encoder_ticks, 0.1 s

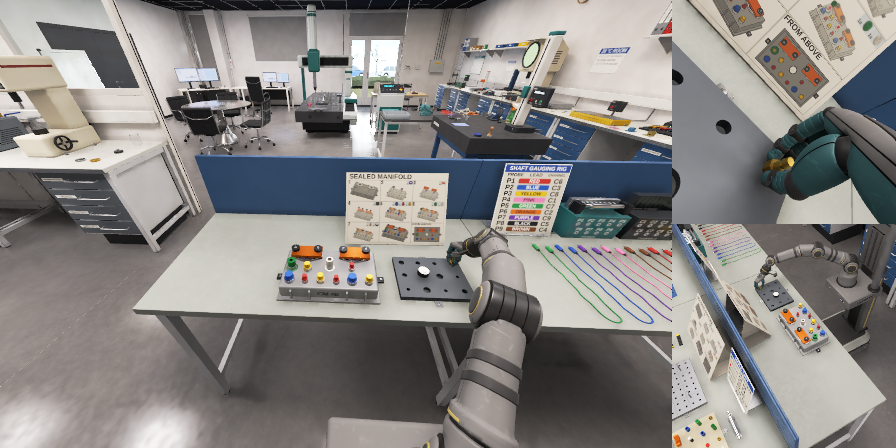R joints 29 57 3 52 23 40 -43, 644 -240 32, 0 0 -100, 100 1 0, 10, tips 13 26 104, 20 48 106, 5 49 105. Torso joints 511. Base. Camera 27 163 639, 81 4 -59, 5 -100 0
2384,2693,2083,2640,2310,2506,1564,10,13,26,104,20,48,106,5,49,105,511,0,0,2048

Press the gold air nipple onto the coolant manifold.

2382,2689,2080,2635,2308,2516,1569,0,14,44,98,18,40,103,4,40,101,511,0,0,2048
